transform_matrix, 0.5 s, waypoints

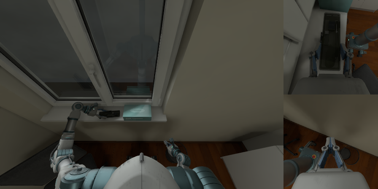R 274 -210 121, 64 30 -71, 42 -91 0, 0. L 464 319 283, 8 -74 -66, -99 -11 0, 56. Base. Head 0 50. Camera 64 2 1029, 64 0 -77, 0 -100 0
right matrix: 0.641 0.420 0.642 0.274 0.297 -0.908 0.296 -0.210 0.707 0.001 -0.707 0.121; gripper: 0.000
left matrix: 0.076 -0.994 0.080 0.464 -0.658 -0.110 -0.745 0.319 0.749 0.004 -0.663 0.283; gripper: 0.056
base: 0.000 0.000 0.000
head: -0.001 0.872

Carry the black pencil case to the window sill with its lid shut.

right matrix: 0.640 0.420 0.644 0.274 0.300 -0.908 0.294 -0.210 0.707 0.005 -0.707 0.120
left matrix: 0.076 -0.994 0.080 0.463 -0.660 -0.110 -0.743 0.319 0.748 0.004 -0.664 0.280; gripper: 0.076
base: 0.001 0.000 0.000
head: 0.001 0.872
